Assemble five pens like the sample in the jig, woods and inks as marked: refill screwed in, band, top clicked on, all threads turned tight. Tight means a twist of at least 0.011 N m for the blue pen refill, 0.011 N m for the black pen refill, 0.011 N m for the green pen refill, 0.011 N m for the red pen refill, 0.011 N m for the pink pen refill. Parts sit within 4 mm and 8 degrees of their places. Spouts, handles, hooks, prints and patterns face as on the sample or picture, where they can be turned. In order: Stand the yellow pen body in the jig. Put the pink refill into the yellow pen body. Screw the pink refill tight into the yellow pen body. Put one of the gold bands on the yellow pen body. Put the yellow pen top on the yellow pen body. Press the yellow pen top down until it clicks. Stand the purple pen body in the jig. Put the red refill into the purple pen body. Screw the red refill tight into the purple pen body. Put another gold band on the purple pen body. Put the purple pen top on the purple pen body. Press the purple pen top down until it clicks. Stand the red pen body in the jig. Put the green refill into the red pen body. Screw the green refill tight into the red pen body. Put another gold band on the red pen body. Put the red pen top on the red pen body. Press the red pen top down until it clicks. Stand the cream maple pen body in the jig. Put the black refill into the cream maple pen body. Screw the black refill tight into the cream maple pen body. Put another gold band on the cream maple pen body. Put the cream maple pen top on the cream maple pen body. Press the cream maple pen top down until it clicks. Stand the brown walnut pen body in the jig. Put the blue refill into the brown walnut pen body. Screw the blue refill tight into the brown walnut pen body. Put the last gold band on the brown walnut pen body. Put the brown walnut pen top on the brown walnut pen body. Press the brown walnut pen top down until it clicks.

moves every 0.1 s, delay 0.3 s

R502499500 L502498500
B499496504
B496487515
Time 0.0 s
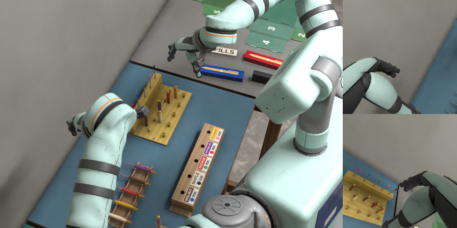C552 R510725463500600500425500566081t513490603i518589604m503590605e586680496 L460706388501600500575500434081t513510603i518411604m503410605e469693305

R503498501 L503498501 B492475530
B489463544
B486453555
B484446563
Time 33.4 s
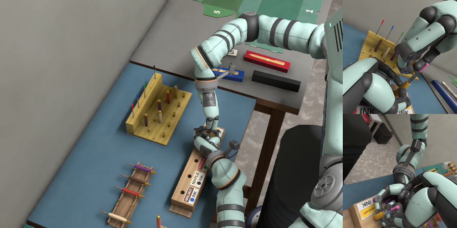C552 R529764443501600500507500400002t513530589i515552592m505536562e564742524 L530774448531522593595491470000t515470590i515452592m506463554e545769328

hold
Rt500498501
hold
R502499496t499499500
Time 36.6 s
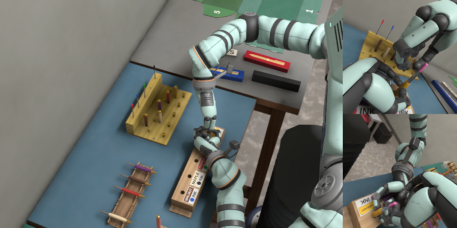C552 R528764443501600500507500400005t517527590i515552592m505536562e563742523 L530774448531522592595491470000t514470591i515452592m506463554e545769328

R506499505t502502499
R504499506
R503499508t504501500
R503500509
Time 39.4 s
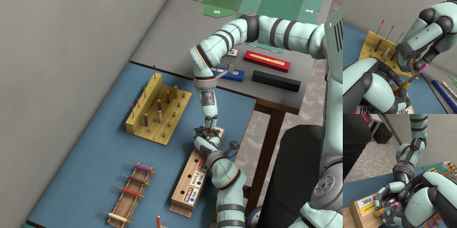C552 R528764444501600500507500400003t515529589i515552592m505536562e563742523 L530774448531522592595491470000t514470591i515452592m506463554e545769328

R510498501
R506499505t500502499
R503499506t502503499 Lt501497498
R502499507
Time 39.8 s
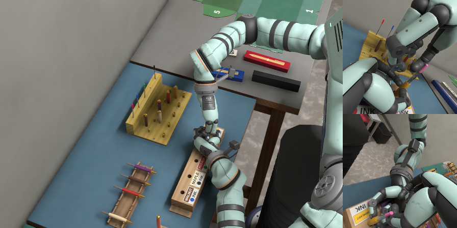C552 R529764440500600500507500400007t515525592i515552592m505536562e562742521 L530774448531522592595491470000t514470591i515452591m506463554e545769328

R502500509t503500500
R502500509t504499500
R499499507t504497501
R494499504t504494502
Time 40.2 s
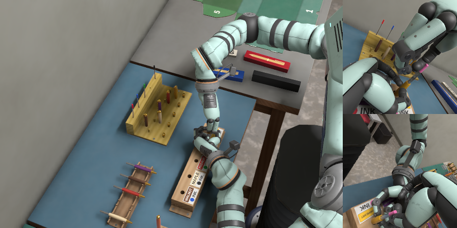C552 R530764442501600500507500400003t513529590i515552592m505536562e563742523 L530774448531522593595491470000t515470591i515452592m506463554e545769328

R494499502t504493503
R497498501t502494502
R500498500t499499501
Rt498501500
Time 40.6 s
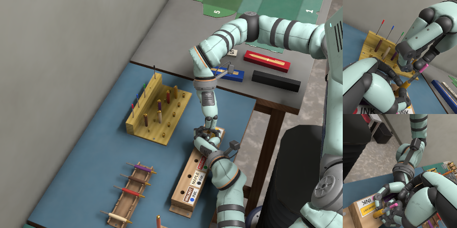C552 R528764444501600500507500400001t515530589i515552592m505536562e563742523 L530774448531522593595491470000t515470590i515452592m506463554e545769328

Rt498502500
R502498495
R504498487
R507498488
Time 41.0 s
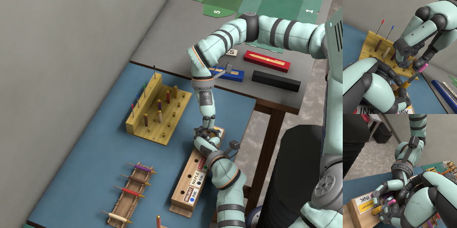C552 R527764444500600500507500400006t516526591i515552592m505536562e563742523 L530774448531522592595491470000t515470590i516452592m506463554e545769328

R511498495
R510498501
R505499504
R503499506
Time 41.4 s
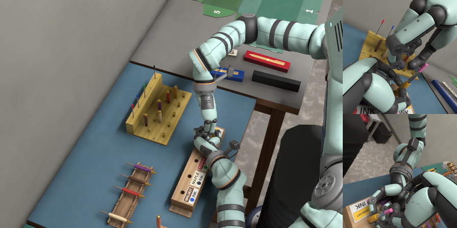C552 R528764440500600500507500400004t515527591i515552592m505536562e562742521 L530774448531522593595491470000t515470590i516452592m506463554e545769328

R502499508t504499500
R502499509t504498500
R502500509
R499500507t504494501
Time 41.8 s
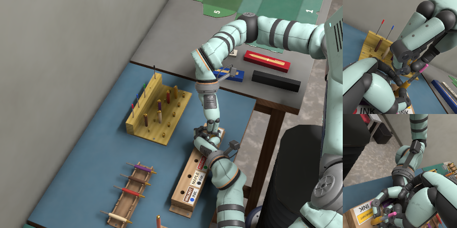C552 R530764441500600500507500400003t512529590i515552592m505536562e563742523 L530774448531522593595491470000t515470590i516452592m506463554e545769328

R495499504t504492502
R495498497t504491503
R499498489t502493503e494504489 Li501506497
R505497488
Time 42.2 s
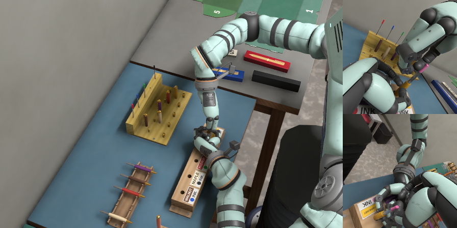C552 R529764443501600500507500400000t514532588i515552592m505536562e564742524 L530774448531522593595491470000t515470590i515452592m506463554e545769328

R510498494t498502500
R510499501t498504499
R506499505t500505499
R503499506t502504499
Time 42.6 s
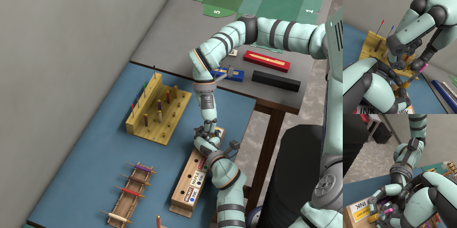C552 R528764440501600500507500400009t517523591i515552592m505536562e562742521 L530774448531522592595491470000t515470590i516452592m506463554e545768328

R502499507t503503499
R502500508
R502500509t504500500
R499499506t504498501
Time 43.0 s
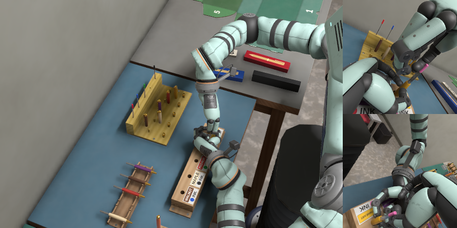C552 R530764441500600500507500400005t512527591i515552592m505536562e563742522 L530774448531522592595491470000t515470590i516452592m506463554e545769328

R494498503t504496502
R494498502t503494502
R497498501t502495502
Rt499498501
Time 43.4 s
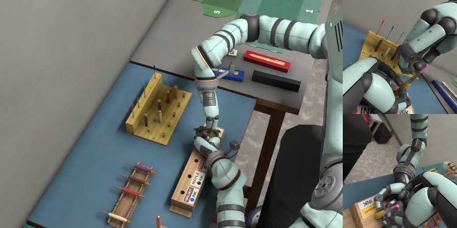C552 R529764443501600500507500400000t514532588i515552592m505536562e564742524 L530774448531522593595491470000t515470590i516452592m506463554e545769328

hold
Rt498500500
R502498504500500501500
R504498510499500502500
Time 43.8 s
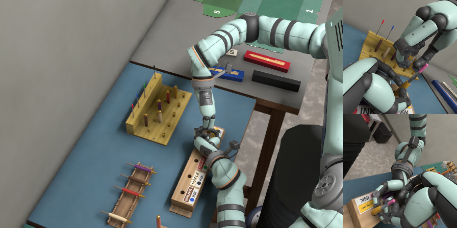C552 R527764444500600500507500400005t516527591i515552592m505536562e563742523 L530774448531522592595491470000t515470590i516452592m506463554e545768328

R507497510499500504500
R509496506498500507500
R508497502498500506500
hold
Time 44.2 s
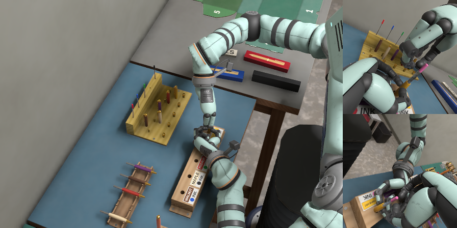C552 R528764446498600499507499400005t515527591i515552592m505536562e565742525 L530774448531522592595491470000t515470590i516452592m506463554e545768328

hold
hold
Rt500505500i501495500
R502498499
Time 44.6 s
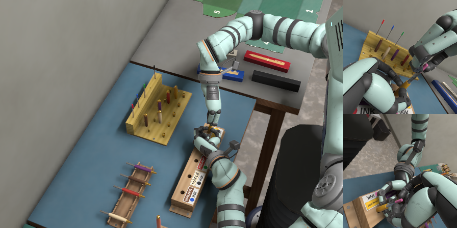C552 R530763447492600497507498400005t515527591i515552592m505536562e568744528 L530774448531522592595491470000t515470590i516452592m506463554e545768328

Ri501495500
Rt500503500i500495500
Rt500498500i500495500
Rt500499499i500500499
Rt501506496i501495496m500500499
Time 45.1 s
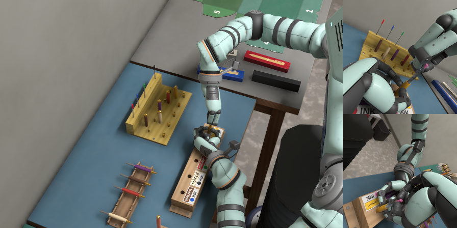C552 R530763447492600497507498400000t515530591i516548592m505536562e568744528 L530774448531522592595491470000t515470590i516452592m506463554e545768328

Rt501513492i502490492m500500497
Rt502516491i503487491
Ri503487491m500500497
R502498500500503500500i503486490m500500497
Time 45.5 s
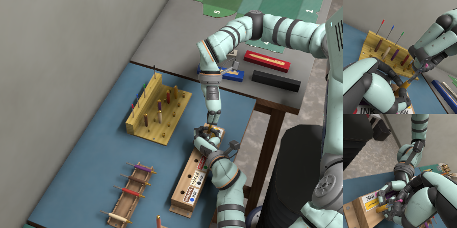C552 R530763447492600497507498400000t515531590i516545591m505536561e568744528 L530774448531522592595491470000t515470590i516452592m506463554e545768328

R502498501499507500500t502515491
R501498501499512500500m500500497
R501498500499517500500
R501498501498520500500t502513493i503487492m500500497e507504505
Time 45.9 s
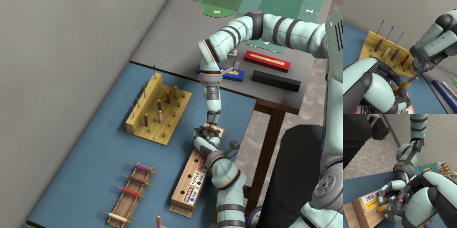C552 R530763447492600497503497400000t515532590i516545591m506536557e568744528 L530774448531522592595491470000t515470590i516452592m506463554e545768328

R501498501498520500500t502508496i502491495
R502499501499520500500t502507497i502492496m500501498
R502499501499521500500t502509495i502491494
R501499501498520499500t502510494i502489493m500501499
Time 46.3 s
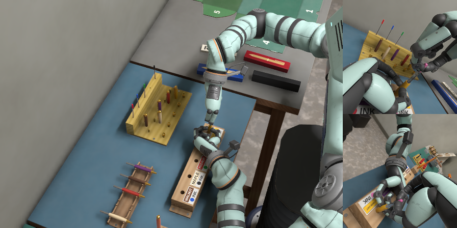C552 R530763447492600497477495403000t514532590i516545591m506536554e571745530 L530774448531522592595491470000t515470590i516452592m506463554e545768328

R501499501498520499500t503512493i503488492
R502499501499518500500t503513492i503487491 Lt500499500i501506496
R502499501499513500500t503515491i503485490
R502498501499508500500
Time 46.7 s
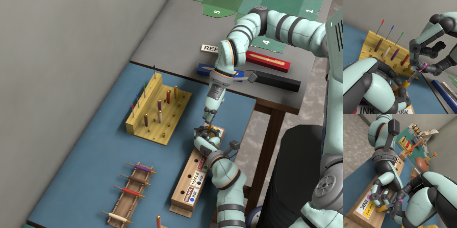C552 R530763447492600497448493415000t514532590i516545591m506537553e573744532 L530774448531522592595491470000t515470590i516452592m506463554e545769328

hold
hold
R501499501501501500500
R501499501500507500500
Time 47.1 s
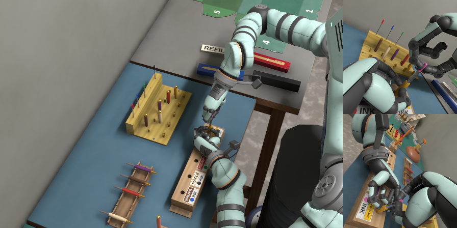C552 R530763447492600497434492425000t513532590i516545592m506538553e573743533 L530774448531522592595491470000t515470590i516452592m506463554e545769328

R501499501499514500500e497502497
R502499502498523499500
R502499502498531499500t504513492i503487491
R502499501498533499500t504514491i503486489
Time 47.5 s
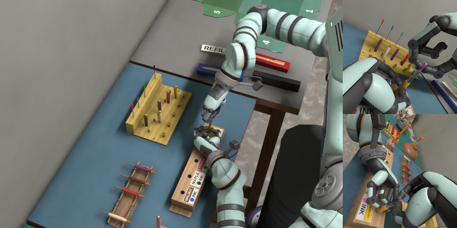C552 R530763448491600497428492431000t513532590i516545592m506538553e572742533 L530774448531522592595491470000t515469590i515452592m506463554e545769328

R503499501498532499500i504485489
R502498501498527500500t505513492i503487490
R502498501498520500500t504511494i502489492
R502498501499510500500t504510494i502490493e494496494
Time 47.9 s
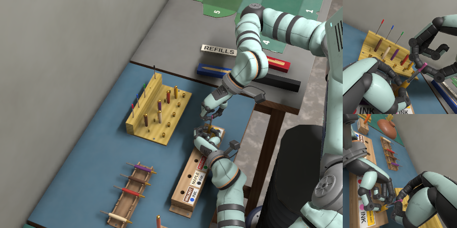C552 R530763448492600497405491470000t513532590i516545592m506538553e567739529 L530774448531522592595491470000t514469590i515452592m506463554e545769328

R502498500500503500500t503506497i501493496
hold
hold
Rt503506497
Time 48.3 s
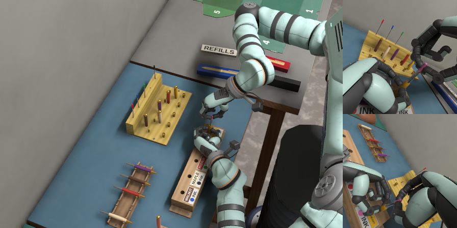C552 R530763448491600497401491494000t514532590i516545591m506538553e562734525 L530774448531522592595491470000t514469590i515452592m506463554e545769328

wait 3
R503499499
hold
R502499500500500499500t504507496i502493495
Rt504509495i502491494
R502498499500500501500i501490493
hold
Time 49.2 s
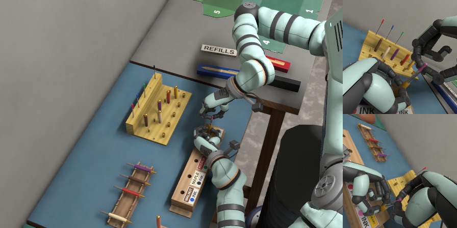C552 R530763448491600497401491494000t514532590i516545591m506538553e562734525 L530774448531522592595491470000t514470590i515452592m506463554e545769328

hold
hold
Rt502506497i501494496
Rt500501500i500499500
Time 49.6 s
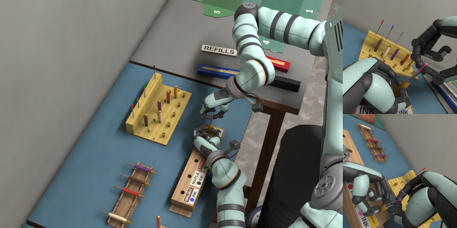C552 R530763448491600497401491494000t514532590i516545591m506538553e562734525 L530774448531522592595491470000t514470589i515452592m506463554e545769328

Rt500499500i500501500
Rt500498500i500502500
Rt501498500i500502500
Rt501497500i500503500
Rt500496500i499506500m500499503
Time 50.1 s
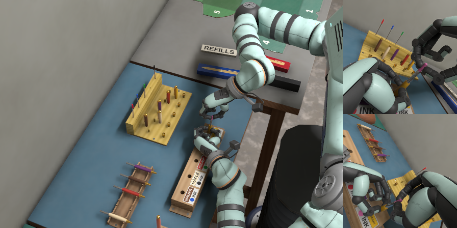C552 R530763448491600497401491494000t514531590i516545592m506538553e562734525 L530774448531522592595491470000t514470589i515452592m506463554e545769328

Rt500497500m500499506
Rm500498506
Rm500500505
Rm500500504
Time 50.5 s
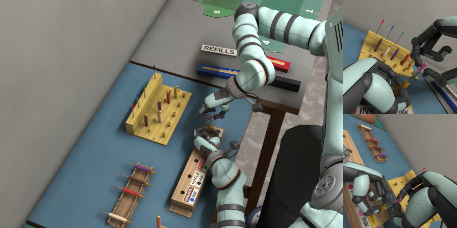C552 R530763448491600497401491494002t514528590i516549592m506537553e562734525 L530774448531522592595491470000t514470590i515452592m506463554e545769328

hold
R501495500500499500500m500501502
R501486500500496499500
R499479501501490497500
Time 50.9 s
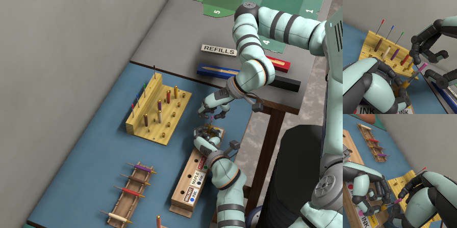C552 R530763448491600497401491494005t514526590i515553592m506536560e562734525 L530774448531522592595491470000t514470590i515452592m506463554e545769328

R493475501503479496500
R489475501503473496500e506504506
R490479501502476496500e503506503
R494486501501483497500
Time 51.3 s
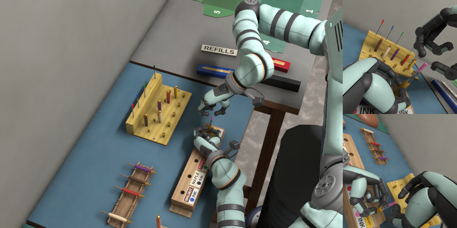C552 R530758448493600497401493486006t514526590i515553592m506537562e562731526 L530774448531522592595491470000t514470590i515452592m506463554e545769328

R498492500
hold
hold
hold
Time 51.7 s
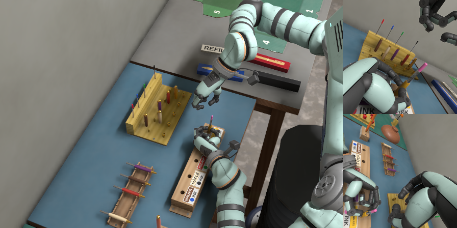C552 R525750449500600499412500453006t514526590i515553592m506537562e564731528 L530774448531522592595491470000t514470590i515452592m506463554e545769328

hold
hold
R501499500
R501500500
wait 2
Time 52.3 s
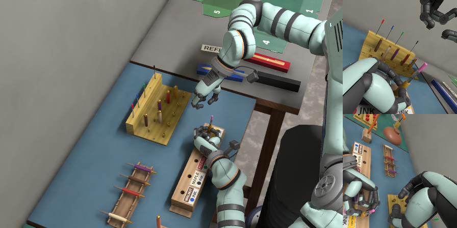C552 R525749449500600499412500452006t514526590i515553592m506537562e564731528 L530774448531522592595491470000t514470590i515452592m506463554e545769328

hold
Rt501498502i500502503m499500502
Rt501490510i498512511m499501514
Rt501479514i498525513m498516533
Rt500469510i502529509m498543539
Rt499473504i502522502m499547529
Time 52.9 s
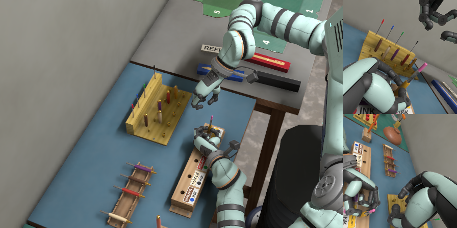C552 R525750449500600499412500452008t515525592i515554594m505537563e564731528 L530774448531522592595491470000t514470590i515452592m506463554e545769328

Rt498483500i504512499m500537511
Rt498492499i503505499m500519501
Rm500508499
hold
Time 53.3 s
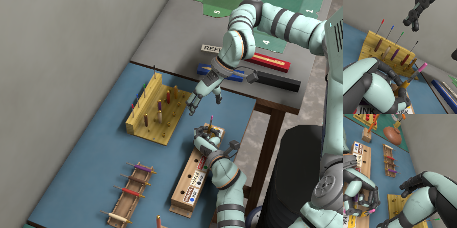C552 R525750449500600499412500452075t515494604i515586605m503577606e564731528 L530774448531522592595491470000t514470590i515452592m506463554e545769328

R501498500t500502501i500499501m500499500
R497498501500498500500t500507501i500493501m500493500
R493498503500497500500t500513501i500488501m500488500
R488498505501496500500i500487501m500489500
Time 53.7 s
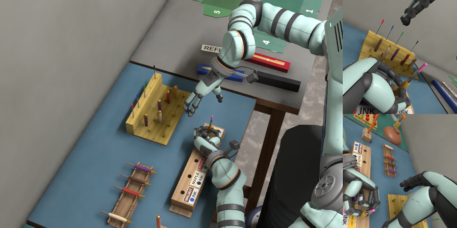C552 R525750449500600499412500452081t513490603i518589604m503589605e564731528 L530774448531522592595491470000t514470590i515452592m506463554e545769328

R483499507501494500500t500509501i500489500m500488500
R480499509500493501500t500505499i500489500m500488500
R477499512500492501500t500503499i500490500m500488500
R480503517500490500500t500506499i500489500m500488500
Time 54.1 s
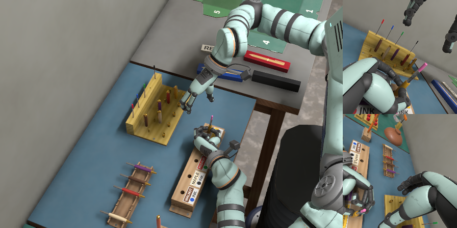C552 R520749451501600500415501448062t513502606i518576606m503577605e564732528 L530774448531522592595491470000t514470590i515452592m506463554e545769328

R485508523500489501500t500509500i500488500m500487500
R492511526500490501500t500509500i500494500m500492500e512519506
R498513527500491500500t500510500i500493500m500494500
R502514527501491500500t500510500
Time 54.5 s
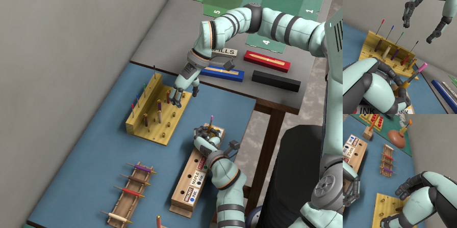C552 R511751457501600500423501436042t513508605i517563606m503563606e565737527 L530774448531522592595491470000t514470590i515452592m506463554e545769328

R502515526501491501500t500501499i500497499m500498499
R502515524500492501500t500505499i500495499m500497499
R502515521500493500500t500505500i501500500m500499500
R500515514501495500500t500504500i500499500
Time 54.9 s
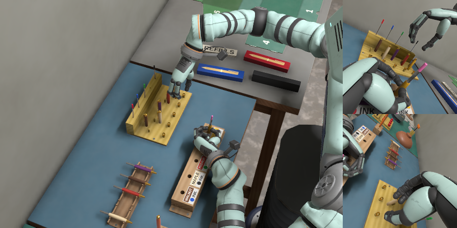C552 R509758469500600500433500426023t513519605i517555606m503555606e571743531 L530774448531522592595491470000t514470590i515452592m506463554e545769328

R499515508501497500500t500505499i500498499m500499500
R499514503t499501500i500501500m500501500
R500514501t499501500
R501512500m500501500e502512495
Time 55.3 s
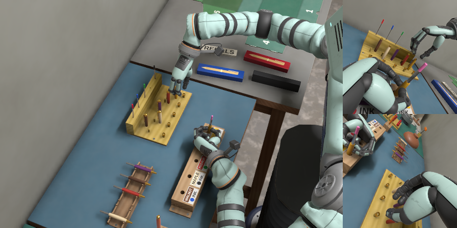C552 R509765477500600500440500420018t513523605i518553605m503554605e577748534 L530774448531522592595491470000t514470590i515452592m506463554e545769328

R501511500
R501510499
R501508499
R501504499
